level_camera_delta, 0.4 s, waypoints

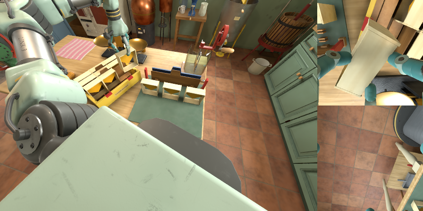R 531 264 -88, 0 100 0, -85 0 53, 142, tips 0 -82 147, 71 41 147, -71 41 147. L -195 353 573, 0 100 -1, -98 0 -20, 56, tips 0 36 147, 32 -19 147, -31 -17 146. Base. Head 32 59. Camera 1401, 0 86 51, 100 0 0

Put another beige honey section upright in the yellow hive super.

R500500500500500500500t500500500m500500500 L428501545500480500485t500498500i496503499m502500500 B500500500 E500500
